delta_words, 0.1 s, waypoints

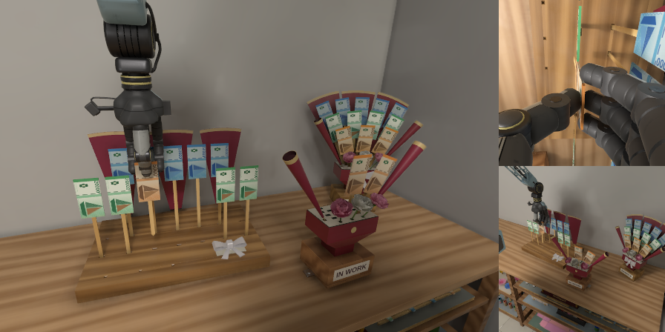R -239 217 605, -2 100 7, -29 -7 95, 0, tips 0 -11 175, 30 6 178, 0 9 178, -30 7 177. Base. Camera 490, 1 33 94, 100 -3 0

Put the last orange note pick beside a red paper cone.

R right 11 up 9 near 1 ccw 1 open 1t500513493i500492497m500493497r500494497 B500500500
